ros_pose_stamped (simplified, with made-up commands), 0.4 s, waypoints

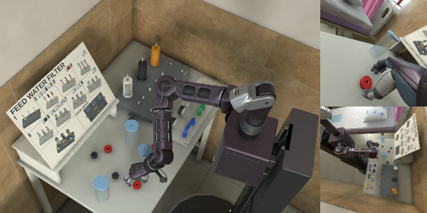R 385 90 31, 0 0 -100, 88 47 0, 49, tips 13 8 104, 20 70 106, 5 70 106, -9 34 56, -18 32 50. Base. Camera 164 738 1475, 14 -58 -80, -94 -33 7
pose: {position: {x: 0.3853, y: 0.0900, z: 0.0307}, orientation: {x: 0.514, y: 0.858, z: 0.000, w: 0.001}}
gripper: {position: 0.0494}
thumb: {thumb_x: 0.0129, thumb_y: 0.0083, thumb_z: 0.1043}
index: {index_x: 0.0203, index_y: 0.0701, index_z: 0.1055}
middle: {middle_x: 0.0054, middle_y: 0.0705, middle_z: 0.1056}
ring: {ring_x: -0.0086, ring_y: 0.0336, ring_z: 0.0557}
little: {little_x: -0.0182, little_y: 0.0324, little_z: 0.0499}
base: {forward: 0.0000, left: 0.0000, turn_left: 0.000}

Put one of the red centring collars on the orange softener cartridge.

pose: {position: {x: 0.3861, y: 0.0900, z: 0.0098}, orientation: {x: 0.515, y: 0.857, z: 0.001, w: 0.002}}
gripper: {position: 0.0486}
thumb: {thumb_x: 0.0129, thumb_y: 0.0090, thumb_z: 0.1044}
index: {index_x: 0.0203, index_y: 0.0704, index_z: 0.1055}
middle: {middle_x: 0.0054, middle_y: 0.0700, middle_z: 0.1057}
ring: {ring_x: -0.0086, ring_y: 0.0335, ring_z: 0.0557}
little: {little_x: -0.0176, little_y: 0.0325, little_z: 0.0493}
base: {forward: 0.0001, left: -0.0003, turn_left: 0.000}
